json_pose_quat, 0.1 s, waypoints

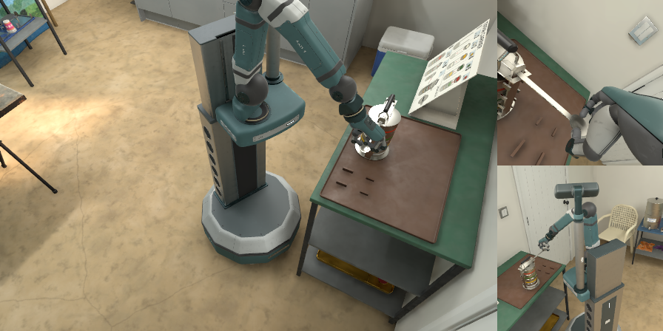R 438 190 1005, -1 0 -100, 91 41 0, 14, tips 17 26 107, 18 66 108, 6 45 63. Base. Camera 844 -477 1841, -53 30 -79, 54 84 -4
{"arm": {"position": [0.438, 0.190, 1.005], "rotation": [0.003, -0.544, -0.839, 0.000], "gripper": 0.014, "thumb": [0.017, 0.026, 0.107], "index": [0.018, 0.066, 0.108], "middle": [0.006, 0.045, 0.063]}, "base": [0.000, 0.000, 0.000]}

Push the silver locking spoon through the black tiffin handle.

{"arm": {"position": [0.436, 0.201, 1.002], "rotation": [0.006, -0.535, -0.845, -0.003], "gripper": 0.000, "thumb": [0.017, 0.028, 0.106], "index": [0.018, 0.061, 0.106]}}
